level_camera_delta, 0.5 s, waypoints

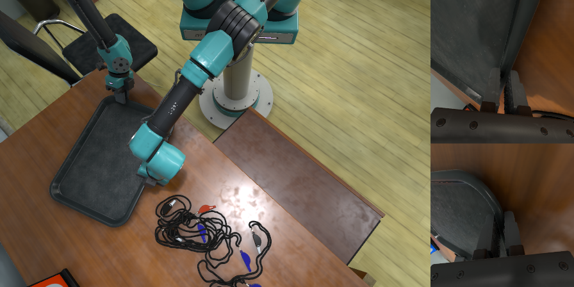R -403 781 469, -21 86 -46, 33 51 80, 11. L -270 775 158, -55 83 -7, 80 50 -33, 11. Camera 907, -5 94 33, 100 6 0

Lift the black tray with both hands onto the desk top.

R501498498500501498515 L500501502501501500516
